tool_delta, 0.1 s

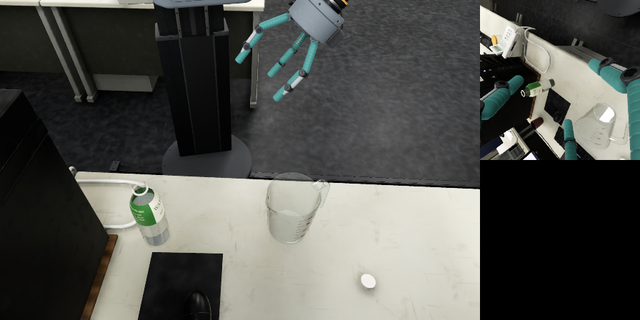R 49 429 636, -62 78 -14, 36 43 83, 118. Camera 737, 0 74 67, 100 0 0

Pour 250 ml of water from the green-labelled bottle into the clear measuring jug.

R499479534512504486500
